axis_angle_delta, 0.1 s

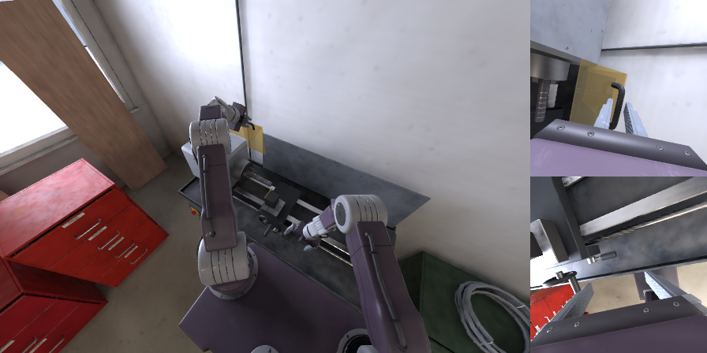R 361 88 943, -3 28 -96, -4 -96 -28, 110. L 616 540 1306, 75 11 -65, 66 0 75, 25. Camera 10 45 1808, 54 35 -76, 54 -84 0

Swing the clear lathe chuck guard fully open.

right position: -0.1 0.0 0.0; rotation: 0.00 -0.99 0.16 0.1
left position: -1.1 -0.1 0.9; rotation: 0.10 -0.99 0.13 0.2
